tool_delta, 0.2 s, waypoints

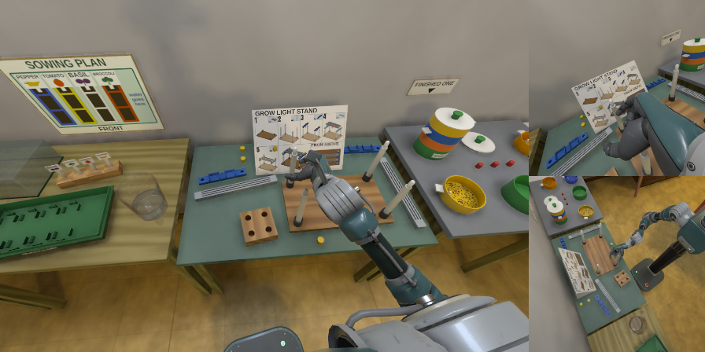R 90 501 419, -61 63 48, 62 0 78, 36, tips 15 11 124, 15 82 125, 6 44 74, -10 40 66, -21 39 59. Base. Head -15 52. Camera 797, 0 79 62, 100 0 0

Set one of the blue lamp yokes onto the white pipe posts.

R500501502500500500500t500500500i500500500m500500500r500500500l500500500 B534485558
